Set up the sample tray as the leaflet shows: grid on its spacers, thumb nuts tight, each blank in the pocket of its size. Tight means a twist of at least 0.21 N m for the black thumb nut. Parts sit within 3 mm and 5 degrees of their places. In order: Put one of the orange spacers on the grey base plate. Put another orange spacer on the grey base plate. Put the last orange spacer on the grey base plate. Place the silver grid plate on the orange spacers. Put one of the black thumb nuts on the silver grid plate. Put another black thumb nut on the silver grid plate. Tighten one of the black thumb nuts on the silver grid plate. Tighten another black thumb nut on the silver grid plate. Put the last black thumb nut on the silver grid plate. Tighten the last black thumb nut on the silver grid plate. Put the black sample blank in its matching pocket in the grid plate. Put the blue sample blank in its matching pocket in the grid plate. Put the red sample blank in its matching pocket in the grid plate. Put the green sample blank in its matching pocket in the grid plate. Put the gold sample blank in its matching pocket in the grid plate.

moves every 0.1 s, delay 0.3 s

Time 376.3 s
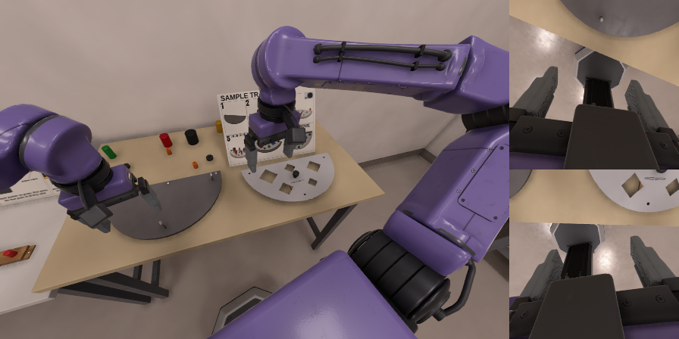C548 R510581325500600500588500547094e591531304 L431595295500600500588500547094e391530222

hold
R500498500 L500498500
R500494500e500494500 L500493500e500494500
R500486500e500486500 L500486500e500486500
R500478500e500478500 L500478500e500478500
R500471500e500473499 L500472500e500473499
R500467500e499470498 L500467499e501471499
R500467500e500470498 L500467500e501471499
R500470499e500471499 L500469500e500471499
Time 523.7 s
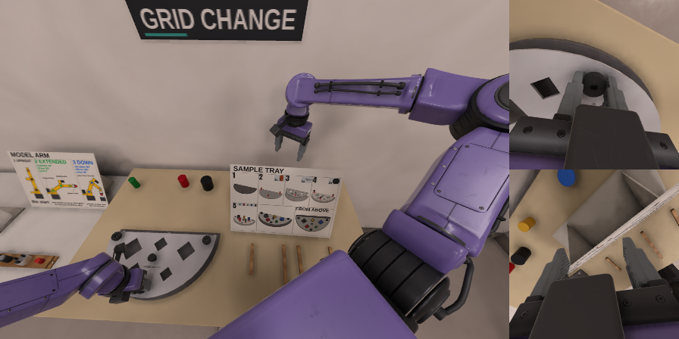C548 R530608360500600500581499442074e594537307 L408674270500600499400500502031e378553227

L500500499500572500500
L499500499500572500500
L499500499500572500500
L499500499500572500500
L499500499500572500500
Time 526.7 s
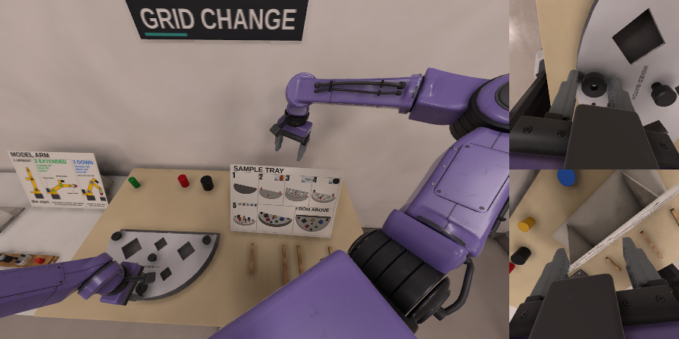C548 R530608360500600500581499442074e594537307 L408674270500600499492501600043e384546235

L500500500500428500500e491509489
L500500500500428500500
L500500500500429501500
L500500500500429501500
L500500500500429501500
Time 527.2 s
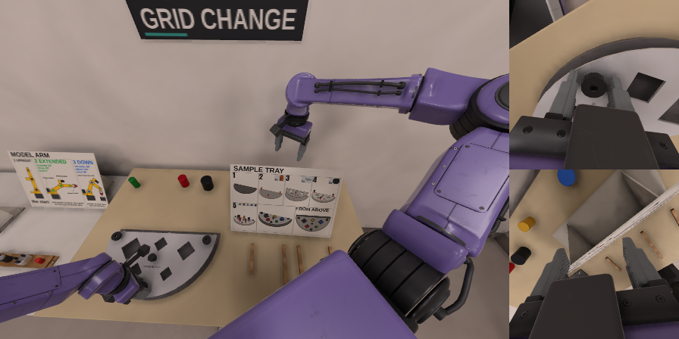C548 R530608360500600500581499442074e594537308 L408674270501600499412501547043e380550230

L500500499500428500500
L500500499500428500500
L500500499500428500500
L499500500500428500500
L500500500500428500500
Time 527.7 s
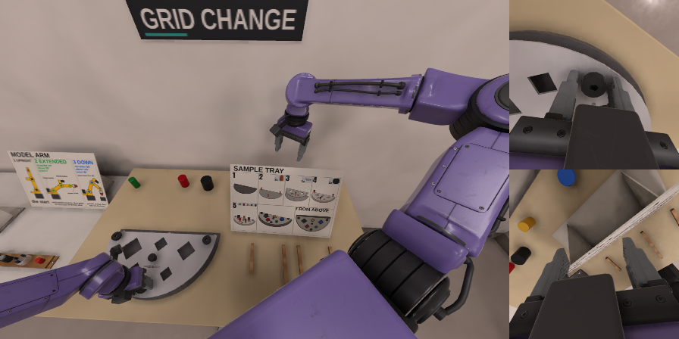C548 R530608360500600500581499442074e594537307 L408674270500600499413500451043e376556224

L500500500500428500500
L500500500500428500500
L500500500500428500500
L500500500500428500500e496513489
L500500500500432500500
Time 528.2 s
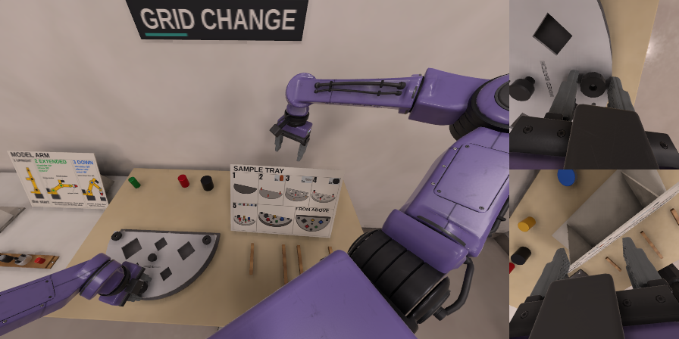C548 R530608360500600500581499442074e594537307 L408674270500600500495500400043e373563218

L500500500500451500500
L500500500500473500500
L500500500500490500500
hold
hold
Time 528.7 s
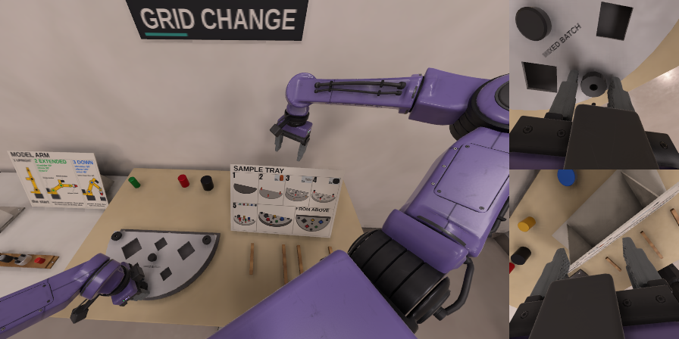C548 R530608360500600500581499442074e594537307 L408674270500600500570500428043e371567214

hold
L500500500500523500460
L500500500500545500460
L500500500500564500469
L500500500500570500500
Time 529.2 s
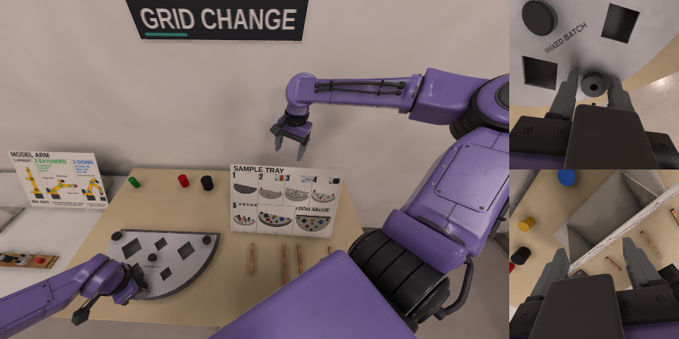C548 R530608360500600500581499442074e594537307 L408674270500600500569500428031e371567214

L500500500500571500500
L500500499500572500500
L501500499500572500500e507482516
L501500499500572500500
L501499499500572500500
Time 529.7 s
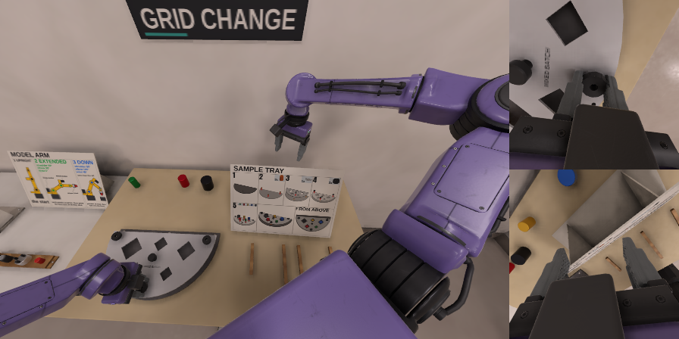C548 R530608360500600500581499442074e594537307 L408674270500600500483500402031e373562219

L500499499500572500500
L500499499500572500500
L500499499500572500500
L500499499501572500500
L500499499501572500500
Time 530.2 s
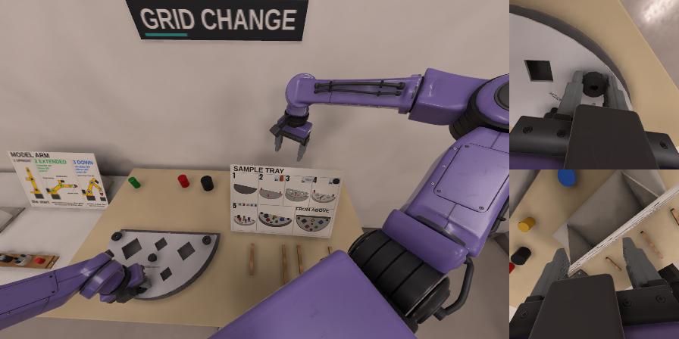C548 R530608360500600500581499442074e594537307 L408674270500600499407500462031e377555225

L500499498500572500500e512485515
L500499498500572500500
L500499498500572500500
L499499499500572500500
L500499500500572500500
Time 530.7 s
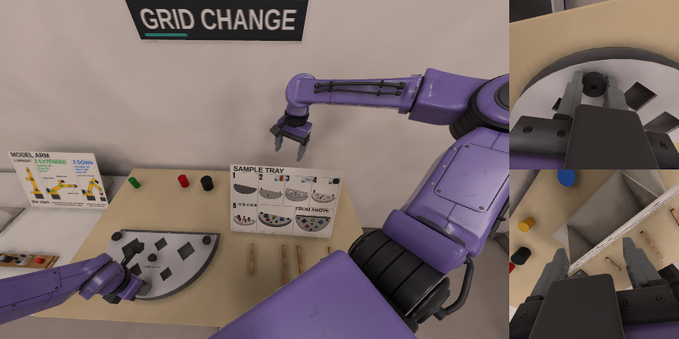C548 R530608360500600500581499442074e594537307 L408674270500600500418500558031e381550231

L501499500500573500500
L501499500500574500500e512490513
L501499499500574500500
L500500499500573500500
L500500499500573500500
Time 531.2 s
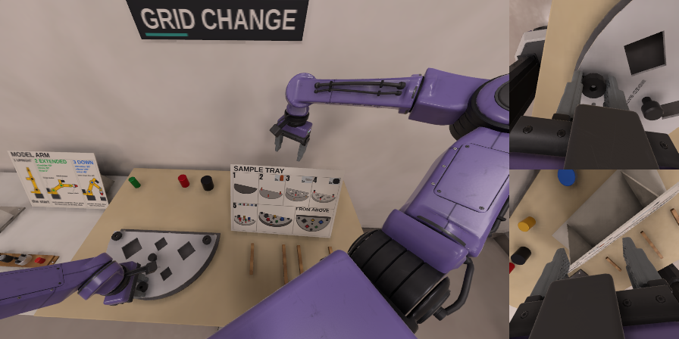C548 R530608360500600500581499442074e594537307 L408674270500600500504500600032e385546236

L500500499500574500500
L500500499500573500500e508494508
L500500499500574500500
L500500499500569500500
L500500500500551500500
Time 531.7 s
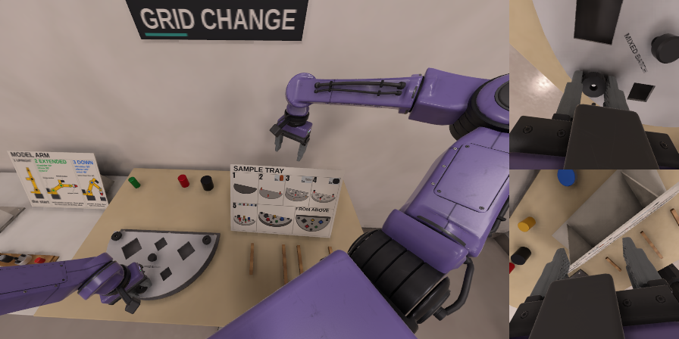C548 R530608360500600500581499442074e594537307 L408674270500600500587500550032e388543239

hold
hold
hold
hold
hold
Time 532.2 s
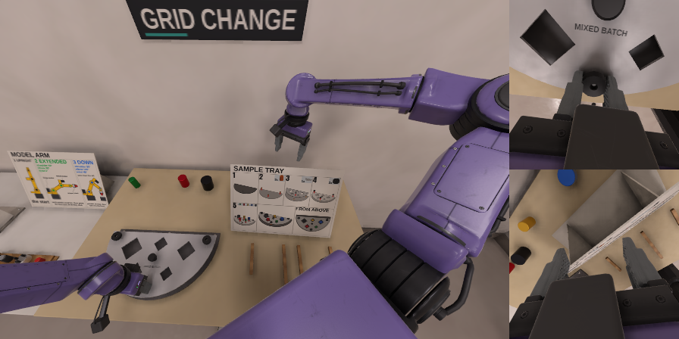C548 R530608360500600500581499442074e594537308 L408674270500600499599500488030e390542241

L500500500500501500515
L500500500501501500512
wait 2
L500496500500500500500
L500489500
L500479500500498500500
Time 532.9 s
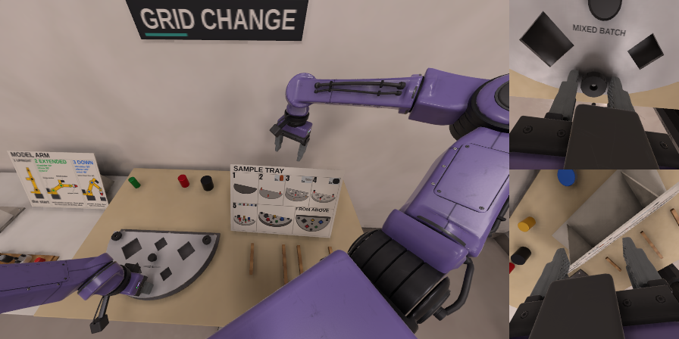C548 R530608360500600500581499442074e594537307 L408674270500600500599500487042e390542240

L500471500500495500500
L500469500500492500540
L500472500499488500500e503482479
L500479500499488500500e503487486
hold
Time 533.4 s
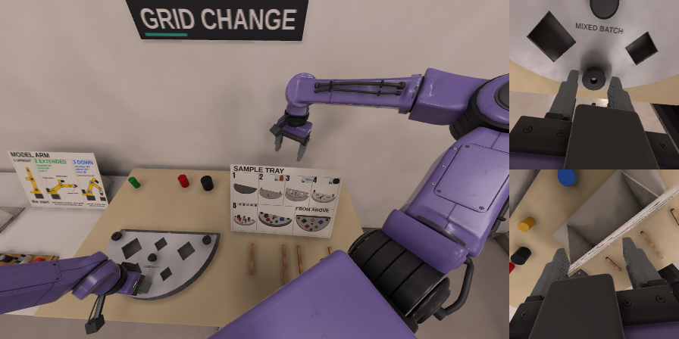C548 R530608360500600500581499442074e594537307 L408669270500600500599500489042e390539236

L500495500500496500500
hold
hold
hold
hold
